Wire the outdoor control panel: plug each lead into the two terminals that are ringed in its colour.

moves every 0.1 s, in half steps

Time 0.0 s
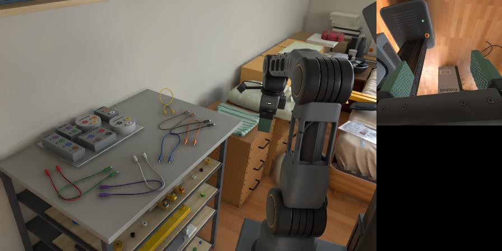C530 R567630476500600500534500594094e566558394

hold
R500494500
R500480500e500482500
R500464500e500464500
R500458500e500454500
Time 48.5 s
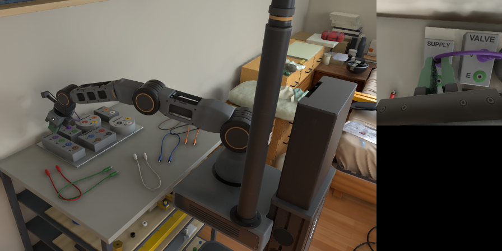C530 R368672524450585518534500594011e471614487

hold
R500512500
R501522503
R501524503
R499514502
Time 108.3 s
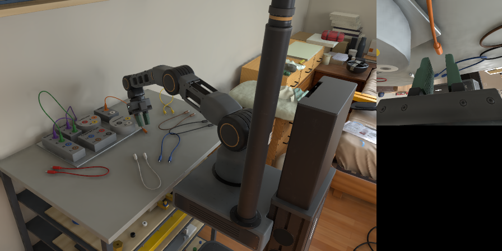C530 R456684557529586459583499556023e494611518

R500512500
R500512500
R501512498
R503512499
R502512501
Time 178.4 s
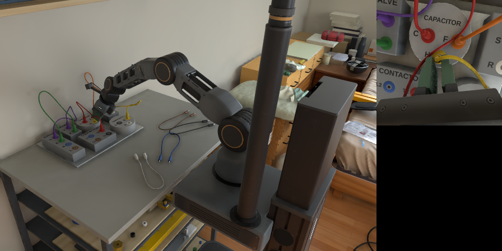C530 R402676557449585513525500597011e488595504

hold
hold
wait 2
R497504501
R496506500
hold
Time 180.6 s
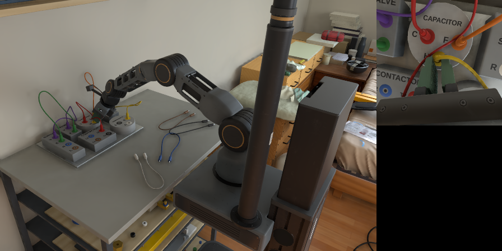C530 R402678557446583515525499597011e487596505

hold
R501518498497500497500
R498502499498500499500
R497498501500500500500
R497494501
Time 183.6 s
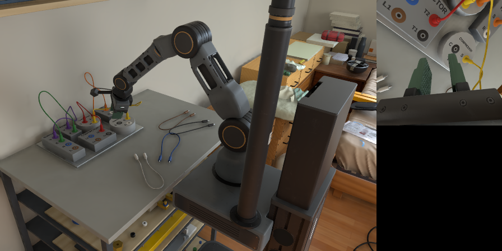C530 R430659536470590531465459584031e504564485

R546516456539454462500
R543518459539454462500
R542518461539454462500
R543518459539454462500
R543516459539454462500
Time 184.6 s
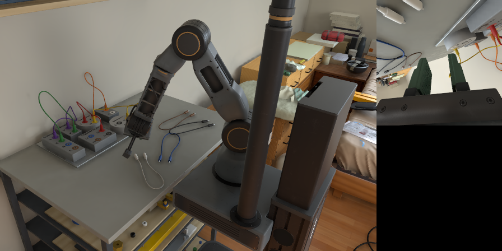C530 R454669513480565573403479492031e502560469

R550536447533462468500
R544538456525470476500
R526534478
R510526496502496496500
R504514502
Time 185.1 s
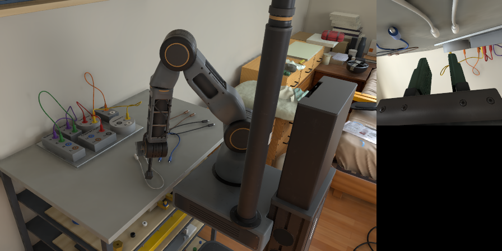C530 R463677504473556579405499468031e494566464

hold
hold
R499500502
R498508506500500500492
R495524513500498500500
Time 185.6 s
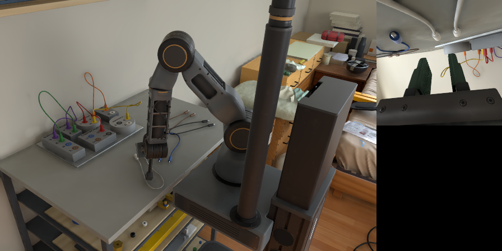C530 R463679505473556579405499468031e493567464

R492536518
R492538520500498500500
R492534518500496500500
R494530515
R495522511
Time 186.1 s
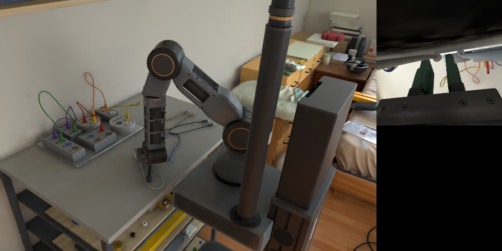C530 R461688510472556578406499466023e485575469

hold
R498504504500498500500
hold
hold
R498504504500500500477
hold
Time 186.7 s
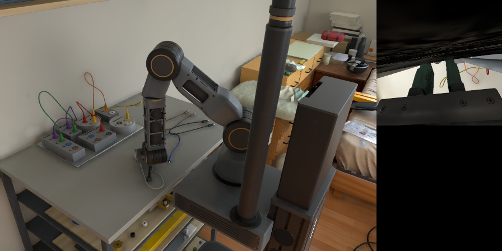C530 R461688510471556578406500466023e485576470

hold
hold
hold
hold
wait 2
R497492503
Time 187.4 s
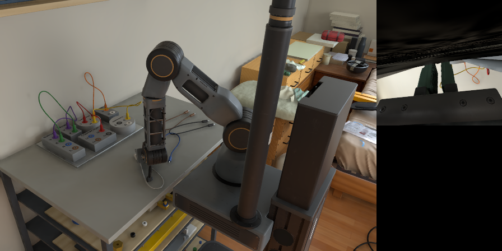C530 R462688510472556578406500466010e484576470

R495478507498502504500
R492464518492510514500
R490460530482520527500
R486466540471530538500
R483474541466534545500
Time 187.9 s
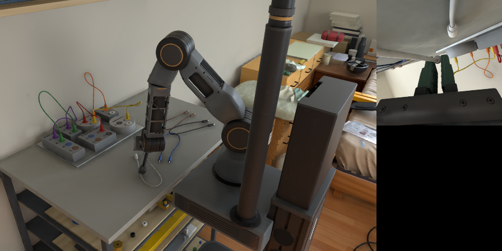C530 R459681516472560575404480480010e493568474

R483478541464536546500
R484482539461538547500
R485484537459538546500
R483484536458540543500
R485486537457540541500
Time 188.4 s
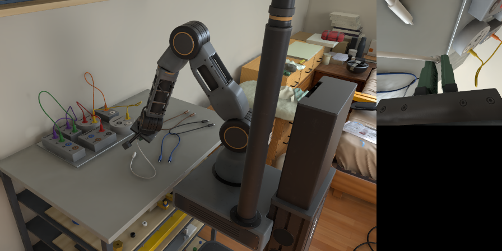C530 R454676526468573561422444526010e503563480

R485488537458540539500
R482486538456540538500
R483486536455540536500
R484488534457538532500
R484490533461536527500
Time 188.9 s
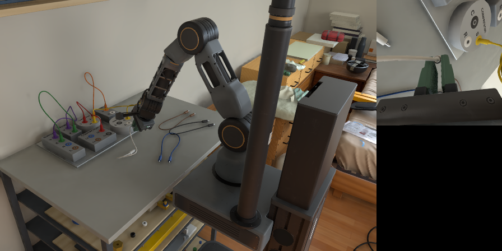C530 R450673535462582542460444572010e508562486

R488492530465532522500
R489492526472526516500
R489492521477520514500
R490494520478518512500
R489494521476520512500
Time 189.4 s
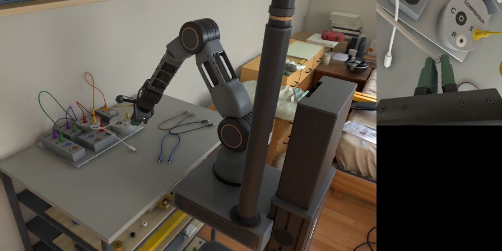C530 R447671542457586529486462591010e509563491

R484490534465530516500
R477488551456538518500
R474490563456538518500
R476496564463532515500
R482508544479520509500
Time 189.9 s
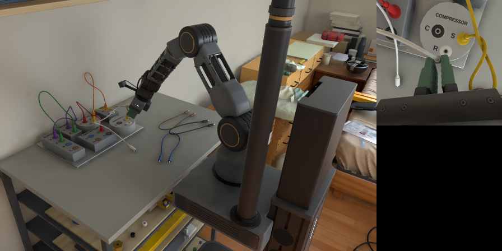C530 R441669555451587513519496598010e508570501

R491518522492508503500
R497514507
hold
hold
hold
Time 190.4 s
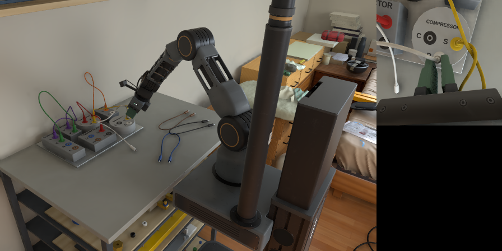C530 R440671558451586511522500598010e507573504

hold
hold
hold
hold
R500502500
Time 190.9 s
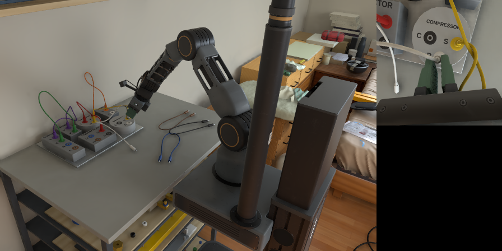C530 R440671558451586511522500598010e507573504

R498512499
R499522497
R501522498
R500514500
R500510500
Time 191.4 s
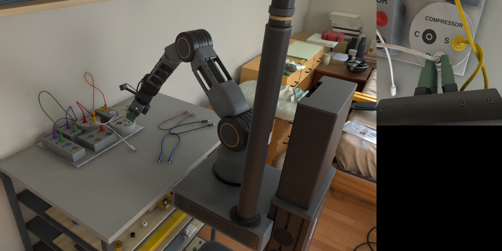C530 R440675558451586511522500598010e506575505

R500510500
R503510499
R505506498
hold
hold
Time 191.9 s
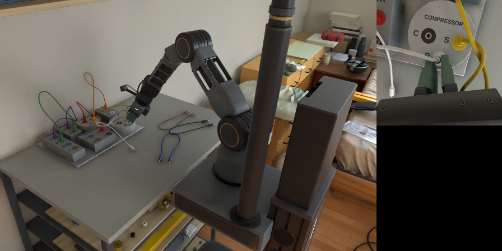C530 R440676557450586512522500598010e505575505

hold
hold
hold
R503508499
R503514499
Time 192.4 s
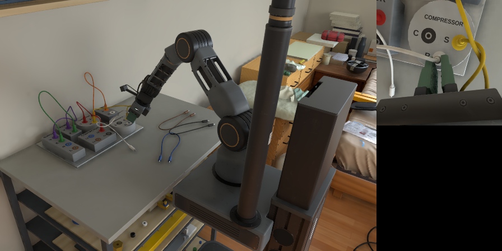C530 R440677557450586512522500598010e505575505

R503518497
R503520497
R503522497
R503522497
R504526495
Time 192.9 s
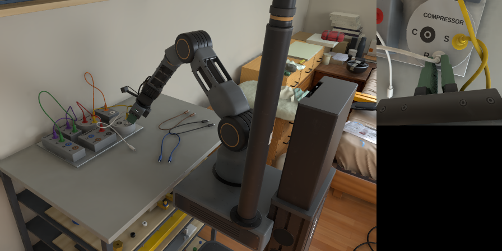C530 R440678557449585512522499598010e505576506

R504528495
R502530494
hold
R502532494
hold
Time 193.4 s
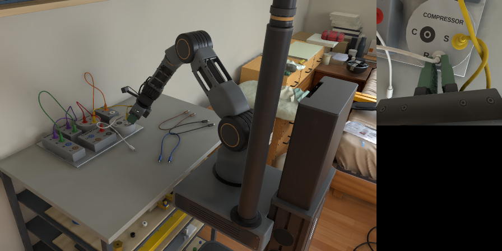C530 R440678557448585513522499597011e505576506

hold
hold
hold
hold
hold
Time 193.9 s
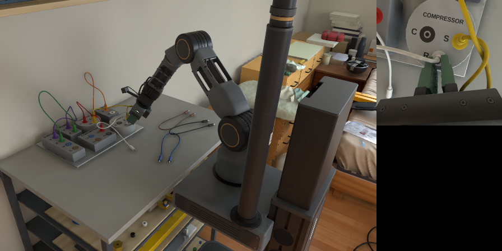C530 R440678557448585512522499597010e505576506

R501514498499498497500
R500500500499498502500
R500496500
R498494499
R498492499
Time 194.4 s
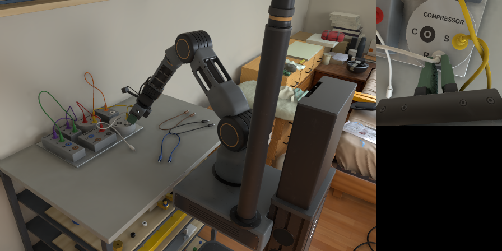C530 R440678557448585512522500598010e506576506

hold
hold
hold
hold
hold
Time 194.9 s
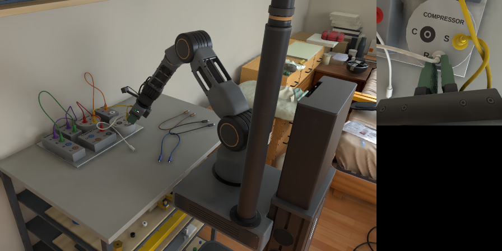C530 R440678557448585512522500598010e505576506

hold
hold
hold
hold
hold
